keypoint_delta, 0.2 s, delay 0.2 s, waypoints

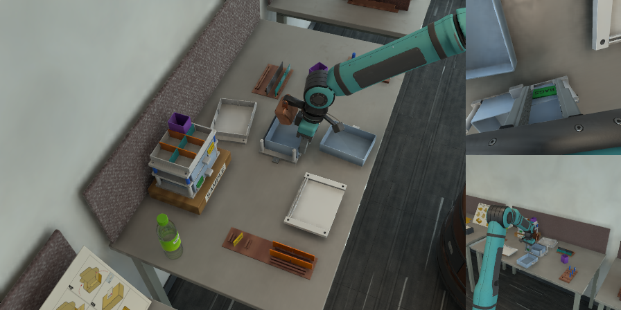R 131 1175 953, -15 99 -6, -41 -11 -90, 37. Camera 1860, -6 78 62, 100 8 0

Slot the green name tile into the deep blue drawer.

R494512486510495519513507526
